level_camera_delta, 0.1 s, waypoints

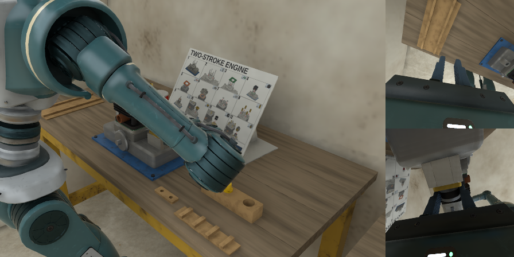R -96 495 958, -67 20 71, -72 0 -69, 40. L -483 357 1319, 1 100 0, 83 -1 -56, 22. Base. Camera 619, 0 46 89, 100 0 0

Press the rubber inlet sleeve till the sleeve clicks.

R500504500499500499502 L500500500
